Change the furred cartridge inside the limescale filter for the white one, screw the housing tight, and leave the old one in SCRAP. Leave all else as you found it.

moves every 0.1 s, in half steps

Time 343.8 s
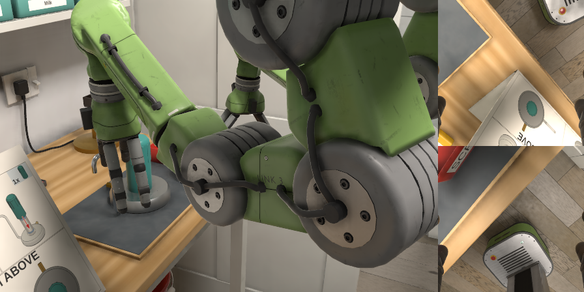C524 R519622522494600503595505532126t518426647i518574647m482574647r482426647e565567455 L465593421503600508537506407126t518574647i518426647m482426647r482574647e509559361

R500498497 L501498499t500499500i500501500m500501500r500499500
R487490495504496504500t500506500i500494500m500494500r500506500 L494496508500524503500t500494500i500506500m500506500r500494500
R467476490509490510500t500512500i500489500m500489500r500511500 L483492523500562506500t500488500i500512500m500512500r500488500
R451464479513486515500t500511500i500489500m500489500r500511500 L477488531501586507500t500489500i500512500m500512500r500488500e476484533
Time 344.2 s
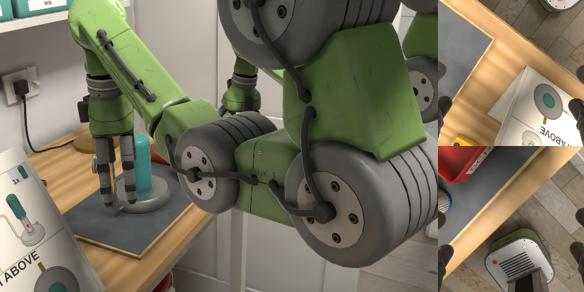C524 R514618521488599507593508536115t518435647i518565647m482565647r482435647e564567453 L462592424503600507507506400114t518565647i518435647m482435647r482565647e508557364

R443454470516482518500t500509499i500489499m500489499r500510499 L479486533501596507500t500491500i500511500m500511500r500489500e474486534
R440450460519480518500t500506500i500489500m500489500r500511500 L480488529501600507500t500494500i500511500m500511500r500489500e476486533
R441450453520478519500t500505500i500489500m500489500r500511500 L482486527501600507500t500495500i500511500m500511500r500489500e479484530
R446454446520478519500t500505500i500488500m500488500r500512500 L485490525503598506500t500495500i500511500m500511500r500489500e482484527
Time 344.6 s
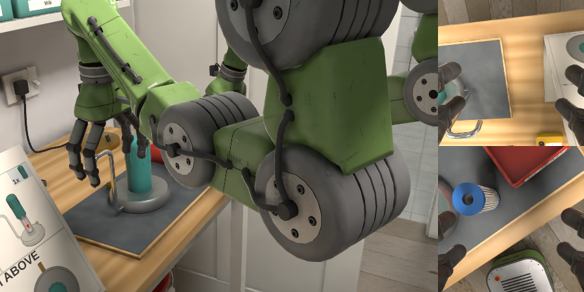C524 R501608512473594519584514552094t518443647i518552647m482552647r482447647e566569445 L457589431503600505437505422093t518557647i518448647m482448647r482552647e502553371

R448454442520478517500t500507500i500489500m500489500r500511500 L485490525503598506500t500493500i500511500m500511500r500489500e482482525
R452456438522480515500t500508500i500489500m500489500r500511500 L483492523503598506500t500492500i500511500m500511500r500489500e483484523
R456460434522480515500t500508500i500490500m500490500r500510500 L483494523501598507500t500491500i500505500m500505500r500495500e485484522
R459464432522480515500t500509500i500495500m500495500r500505500 L485496522503600506500t500491500i500505500m500505500r500495500
